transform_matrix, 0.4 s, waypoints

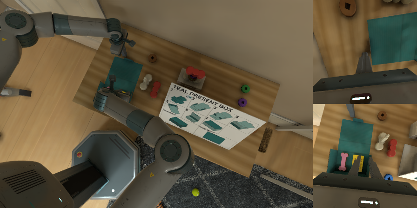R 528 132 97, 30 15 -94, 44 -90 0, 31. L 692 319 19, 0 0 -100, -90 -44 0, 0. Base. Camera 512 -131 1009, 10 11 -99, 69 -72 -1
right matrix: 0.844 0.443 0.302 0.528 0.418 -0.896 0.149 0.132 0.337 0.000 -0.942 0.097; gripper: 0.031
left matrix: 0.444 -0.896 -0.001 0.692 -0.896 -0.444 -0.002 0.319 0.001 0.002 -1.000 0.019; gripper: 0.000
base: 0.000 0.000 0.000

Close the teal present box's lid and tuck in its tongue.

right matrix: 0.866 0.445 0.230 0.485 0.430 -0.896 0.113 0.081 0.256 0.001 -0.967 0.052
left matrix: 0.444 -0.896 -0.001 0.677 -0.896 -0.444 -0.002 0.342 0.001 0.002 -1.000 0.014; gripper: 0.003
